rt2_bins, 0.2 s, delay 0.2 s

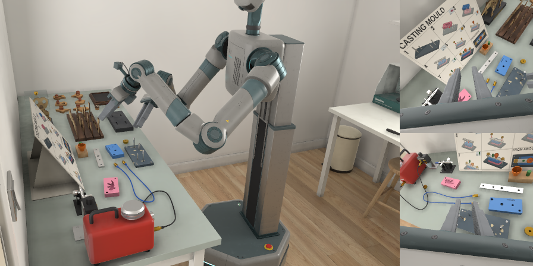R 589 34 167, 56 52 -65, 32 -86 -41, 28. L 741 188 285, 49 -40 -77, -63 -78 0, 28. Base. Camera 840 1587 847, -30 -86 -41, -95 31 6

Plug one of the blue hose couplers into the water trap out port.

0 128 128 128 128 128 128 199 128 128 128 128 128 128 199 130 113 129
